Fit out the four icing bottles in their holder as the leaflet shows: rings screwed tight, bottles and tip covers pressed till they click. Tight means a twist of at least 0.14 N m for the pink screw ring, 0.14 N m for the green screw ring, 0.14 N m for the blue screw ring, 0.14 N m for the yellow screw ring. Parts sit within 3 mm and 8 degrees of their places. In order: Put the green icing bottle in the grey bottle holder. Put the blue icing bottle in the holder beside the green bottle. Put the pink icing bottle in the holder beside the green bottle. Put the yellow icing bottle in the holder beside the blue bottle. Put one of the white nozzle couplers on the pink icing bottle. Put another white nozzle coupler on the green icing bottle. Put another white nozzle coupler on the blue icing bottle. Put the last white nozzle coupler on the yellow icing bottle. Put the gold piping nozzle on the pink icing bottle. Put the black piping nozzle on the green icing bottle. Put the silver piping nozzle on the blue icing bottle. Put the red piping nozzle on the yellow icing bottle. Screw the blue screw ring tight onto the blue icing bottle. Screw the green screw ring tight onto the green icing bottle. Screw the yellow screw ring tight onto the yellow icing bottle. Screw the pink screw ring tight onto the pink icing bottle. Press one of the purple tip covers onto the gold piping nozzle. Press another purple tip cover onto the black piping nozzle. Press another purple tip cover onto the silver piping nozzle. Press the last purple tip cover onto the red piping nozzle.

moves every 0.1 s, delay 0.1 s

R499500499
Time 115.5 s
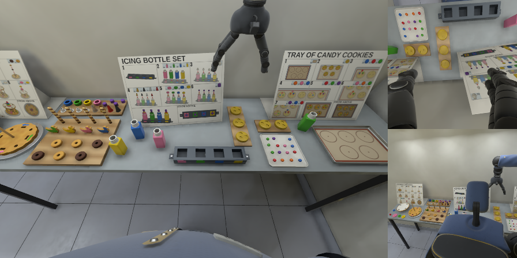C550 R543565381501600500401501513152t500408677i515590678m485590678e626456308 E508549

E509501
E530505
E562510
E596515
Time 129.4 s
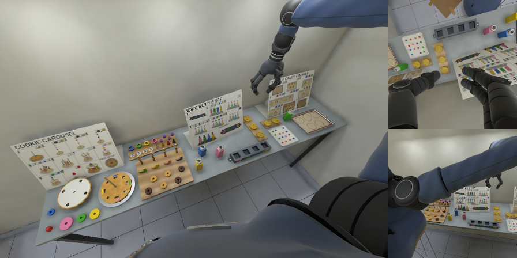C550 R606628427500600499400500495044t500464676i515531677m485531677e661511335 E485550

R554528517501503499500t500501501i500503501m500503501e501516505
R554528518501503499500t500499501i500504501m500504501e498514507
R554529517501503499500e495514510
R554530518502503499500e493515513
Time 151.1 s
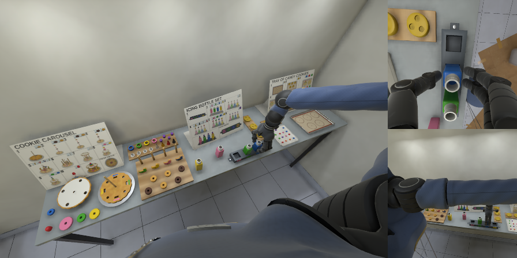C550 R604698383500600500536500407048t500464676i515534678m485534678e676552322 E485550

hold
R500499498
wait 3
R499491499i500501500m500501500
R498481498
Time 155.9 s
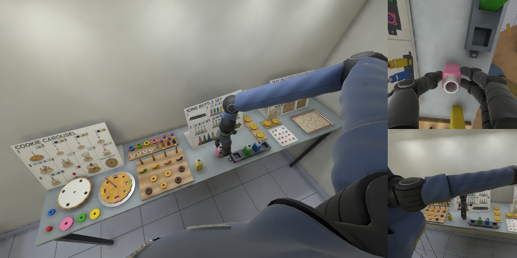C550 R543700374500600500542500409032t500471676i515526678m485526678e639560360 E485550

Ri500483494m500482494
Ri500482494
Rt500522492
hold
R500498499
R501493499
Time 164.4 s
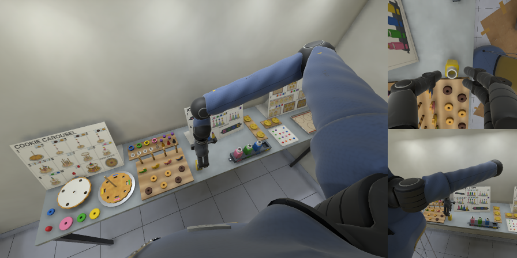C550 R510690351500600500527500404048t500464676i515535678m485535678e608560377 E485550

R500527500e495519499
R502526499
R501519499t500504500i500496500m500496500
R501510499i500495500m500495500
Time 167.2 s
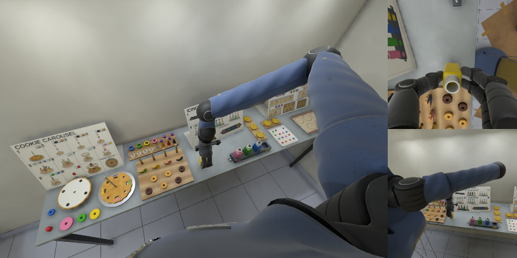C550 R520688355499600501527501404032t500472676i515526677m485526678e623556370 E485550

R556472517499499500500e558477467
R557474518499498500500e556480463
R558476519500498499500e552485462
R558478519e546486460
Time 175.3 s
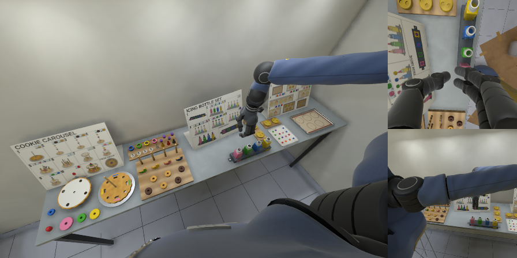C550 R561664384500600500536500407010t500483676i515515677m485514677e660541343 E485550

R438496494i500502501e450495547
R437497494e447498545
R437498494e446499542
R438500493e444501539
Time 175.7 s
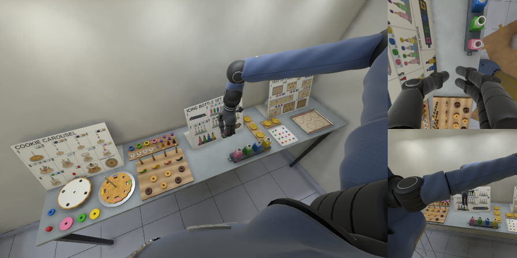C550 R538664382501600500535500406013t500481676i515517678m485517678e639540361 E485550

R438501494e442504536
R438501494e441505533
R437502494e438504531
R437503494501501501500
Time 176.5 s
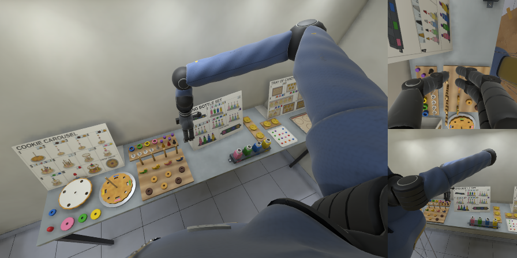C550 R481668377500600500534500406013t500481676i515517678m485517678e588543383 E485550

R439508494e436511510
R439507495e436511507
R441512494500500500500
R440511495
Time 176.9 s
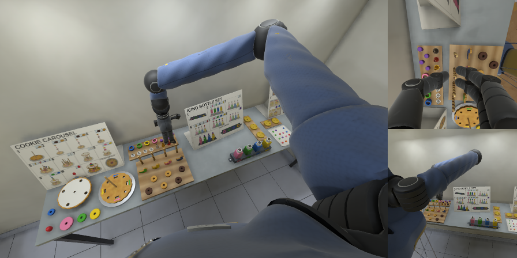C550 R455672375501600500534499406013t500481676i515517678m485517678e561547386 E485550

R441514495
R441515495501501501500
R441516494e438517491
R442518494e440516488
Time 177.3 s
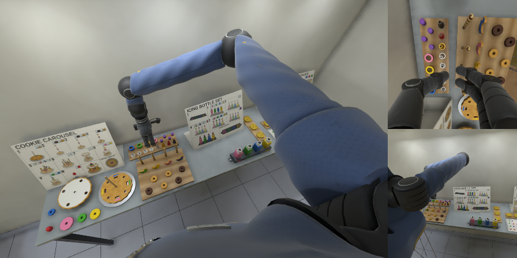C550 R432677373501600499533499406013t500481676i515517678m485517678e535553384 E485550

R443521495e439520484
R446525496e441524481
R452531496e447526480
R460537496
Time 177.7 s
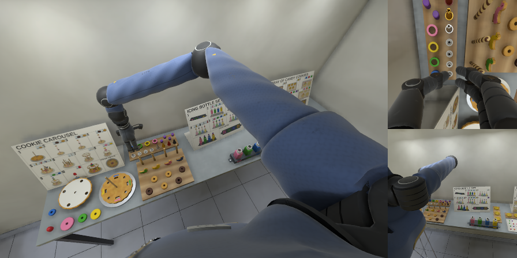C550 R407690370501600499533499406013t500481676i515517678m485517678e511561377 E485550

R476530498
R491523499
R501512501
R503504500
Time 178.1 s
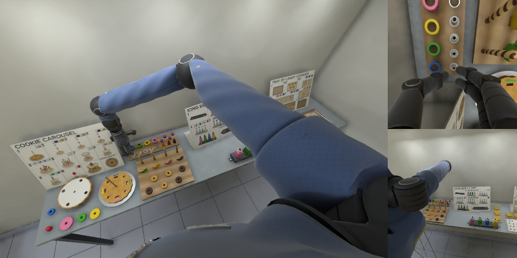C550 R402699370500600500533500406013t500481676i515517678m485517678e504568373 E485550

hold
hold
R501499499
hold
R502499499
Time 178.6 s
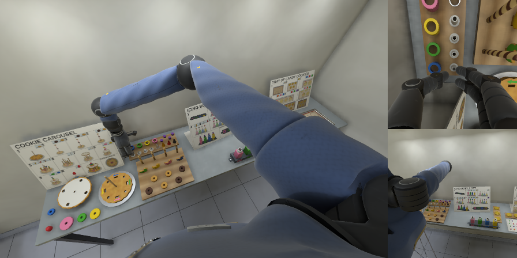C550 R402699370500600500533500406013t500481676i515517678m485517678e504568373 E485550

R503499500
hold
R502499499
hold
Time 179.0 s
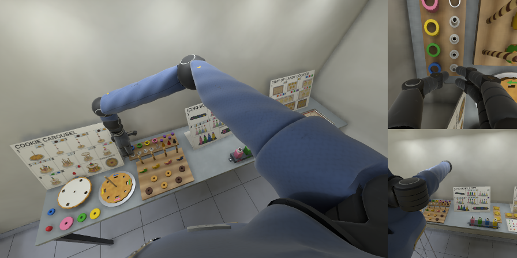C550 R402699370500600500533500406013t500481676i515517678m485517678e504568373 E485550

hold
R501503497
R501508494
R501512495
R501513497
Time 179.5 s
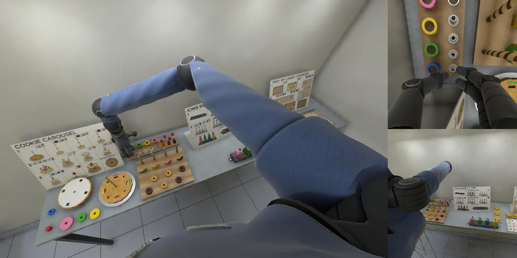C550 R402701369500600500533500406013t500481676i515517678m485517678e504570373 E485550

R502512499
R502510499t500504500i500496500m500497500
R501506499t500505500i500495500m500496500
Ri500495500m500496500
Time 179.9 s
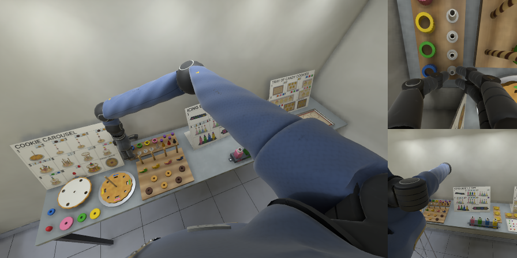C550 R402706369500600500533500406010t500483676i515515678m485516678e503573372 E485550

Rt500499500i500495500m500496500
R502499499t500499500i500500499m500496500
Rm500496501
Rm500495500
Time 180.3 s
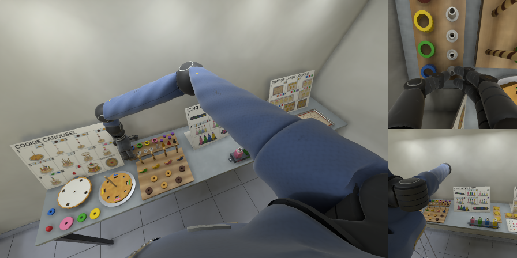C550 R402706369500600500533500406006t500483677i515513678m485511678e503573372 E485550

Rm500500499
Rt500502499i500499500m500500499
hold
hold
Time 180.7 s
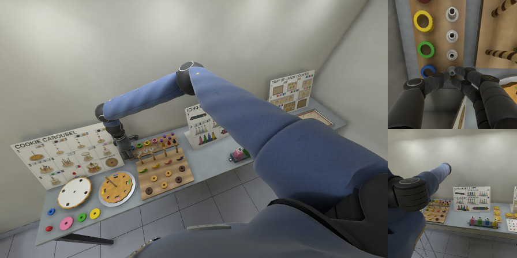C550 R402706369500600500533500406005t500484676i515513678m485510677e503573372 E485550

R501494499t500501500
R502488499i500498500
R504477499
R510467499
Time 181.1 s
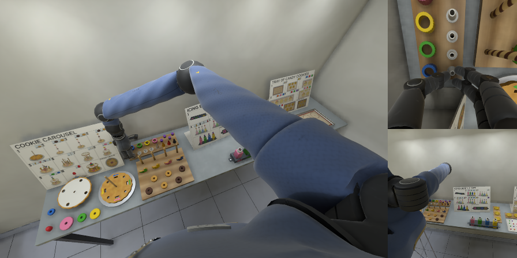C550 R403702369500600500533500406005t500484677i515513678m485510677e505570373 E485550

R523458500
R536455500e533471516
R548459499
R554466498
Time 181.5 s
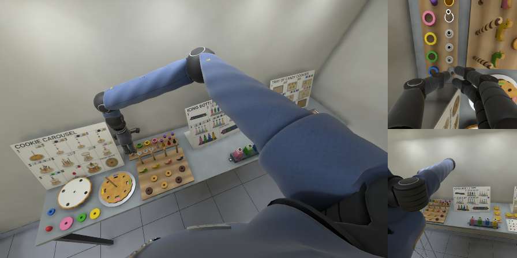C550 R416684369499600501533501406005t500484677i515513678m485510677e520558380 E485550

R559474498
R561479498
R563483499e554487509
R563486498e554484506
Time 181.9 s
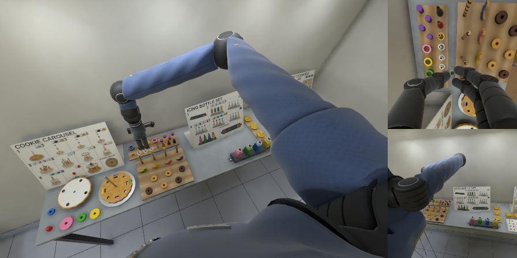C550 R441674369499600501533501406005t500484677i515513678m485510677e544551386 E485550

R563488498e550474504
R564490498e550475501
R564493498e556486499
R565493499e559493496
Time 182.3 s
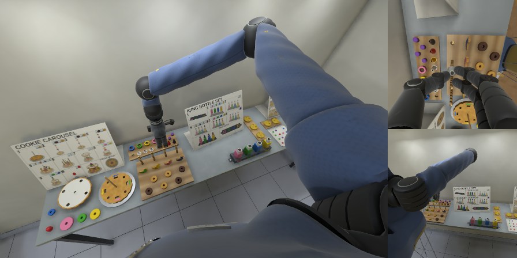C550 R464671368499600501533501406005t500484677i515513678m485510677e568541386 E485550

R566495499e559497493
R565497498e558499490
R565498499e560498487
R564499498e561499484
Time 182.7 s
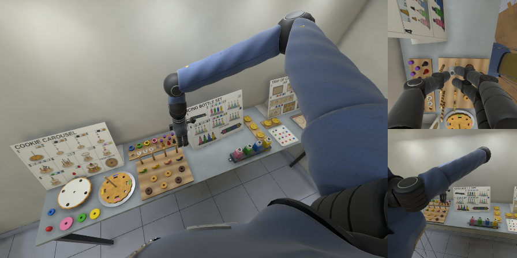C550 R494669368499600501533501406005t500484677i515513678m485510677e595539381 E485550

R564500498e559499481
R564501498e561501477
R564503498e560501474
R564503499e558502471
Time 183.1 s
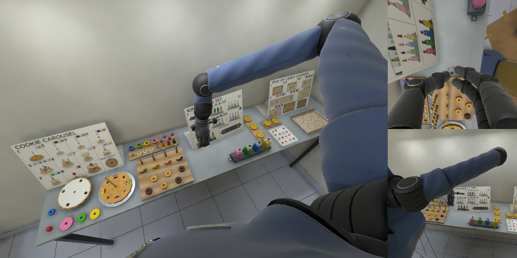C550 R517669368499600501533501406005t500484677i515513678m485510677e622538371 E485550

R564504499e556503468
R563507498e555506465
R563508498e553506462
R561510499500500500500e549510460
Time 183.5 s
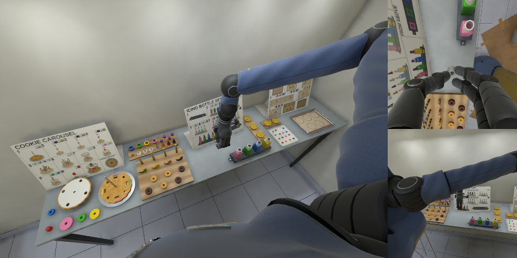C550 R544672368499600500533500406005t500484677i515513678m485510677e647541355 E485550

R558514498
R551515499
R533516499
R515514499
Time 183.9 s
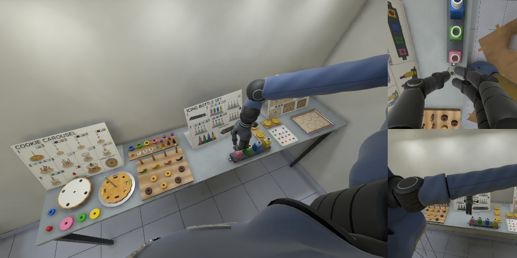C550 R568679369499600500533500406005t500484677i515513678m485510677e664545339 E485550

R503509500
R500503500
hold
hold
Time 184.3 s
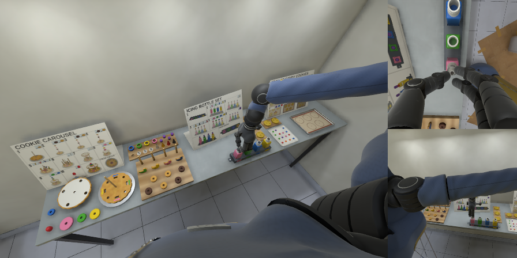C550 R569681369500600500533500406005t500484677i515513678m485510677e664546338 E485550

R500499498
hold
R498500499
hold
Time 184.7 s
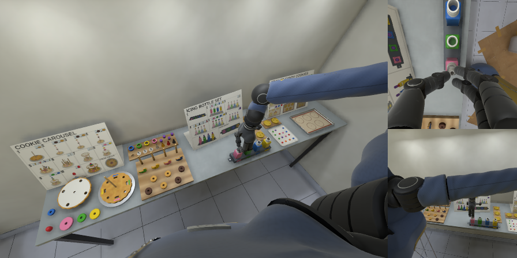C550 R569681369500600500533500406005t500484677i515513678m485510677e664546338 E485550

hold
R500499498
hold
hold
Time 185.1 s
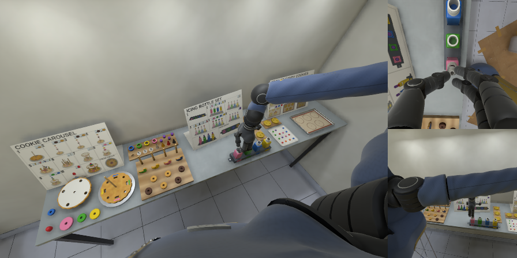C550 R569681368500600500533500406005t500484677i515513678m485510677e664546338 E485550

R500503499
R501507499
R501509499
R500507499
